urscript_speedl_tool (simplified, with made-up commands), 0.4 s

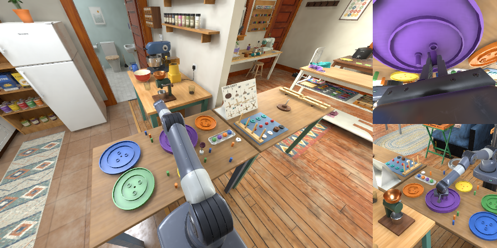R -80 672 676, 47 86 -20, 37 1 93, 14. Base. Head -30 42. Camera 749, 0 67 74, 100 0 0

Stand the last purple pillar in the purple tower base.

speedl(in_tool([0.001, 0.006, 0.015, 0.01, 0.00, 0.01]), a=5)
rq_move(254)
set_base([0.000, 0.000, 0.000])
set_head([0.00, 0.00])
